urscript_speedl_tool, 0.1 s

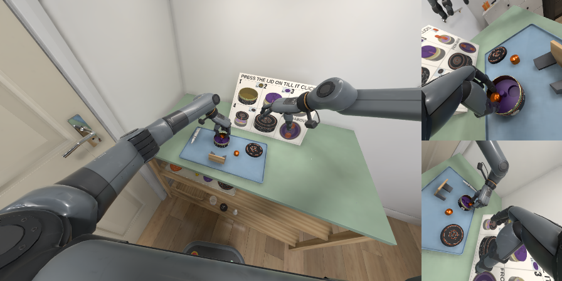R 271 393 448, 14 96 24, -78 -5 63, 96, tips 17 -13 122, 29 105 124, 6 107 124, -13 40 67. L 66 567 535, 1 100 0, -100 1 8, 13, tips 17 -26 124, 25 -65 125, 6 -45 64, -13 -42 57. Base. Camera 1400, 0 75 66, 100 0 0

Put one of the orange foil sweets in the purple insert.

speedl(in_tool([0.000, 0.000, 0.000, 0.00, 0.00, 0.00]), a=5) # right
rq_move(0) # right
set_thumb([0.000, 0.000, 0.000]) # right
set_index([0.000, 0.000, 0.000]) # right
set_middle([0.000, 0.000, 0.000]) # right
set_ring([0.000, 0.000, 0.000]) # right
speedl(in_tool([0.000, -0.001, -0.040, 0.00, 0.00, 0.03]), a=5) # left
rq_move(217) # left
set_thumb([0.003, 0.010, 0.001]) # left
set_index([0.000, 0.000, 0.000]) # left
set_middle([0.000, 0.000, 0.000]) # left
set_ring([0.000, 0.000, 0.000]) # left
set_base([0.000, 0.000, 0.00])
